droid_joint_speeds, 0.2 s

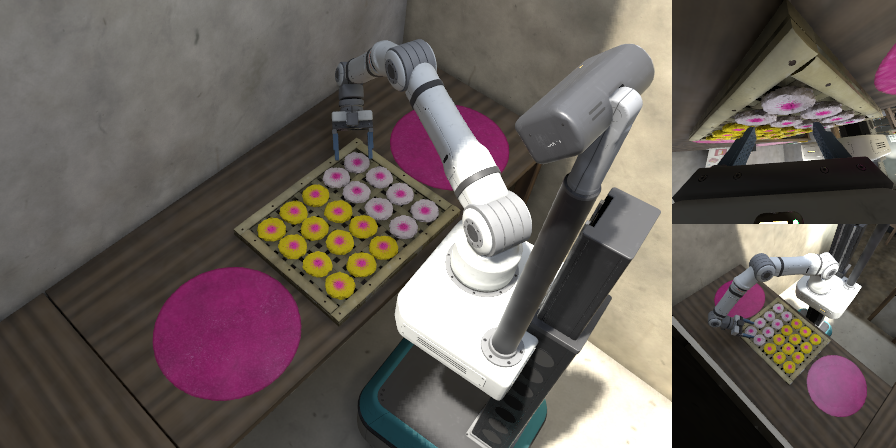R joints 26 66 70 18 94 18, 540 -155 67, -53 60 -60, -76 -64 3, 81. Torso joints 544. Base. Camera -155 822 1360, 36 -47 -80, -79 -62 1

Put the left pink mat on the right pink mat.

[-0.43, -0.49, 0.71, -0.16, -0.55, 0.20, 0.29, 0.000, 0.000, 0.000, 0.00]
